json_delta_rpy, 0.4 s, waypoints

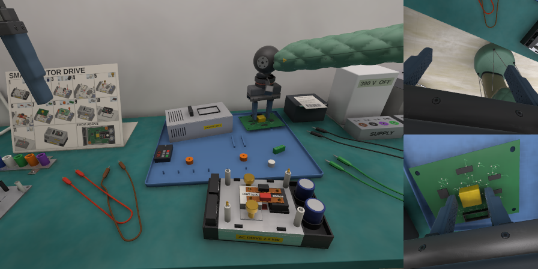R 931 -87 888, 0 1 -100, 3 100 1, 42. L 532 445 1183, 0 0 -100, 0 -100 0, 110. Camera 278 228 1251, 84 -10 -53, -16 -98 -7

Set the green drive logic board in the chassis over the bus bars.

{"right": {"position": {"x": -0.2, "y": 0.4, "z": -6.6}}, "left": {"position": {"x": -0.6, "y": 0.2, "z": 0.1}}}
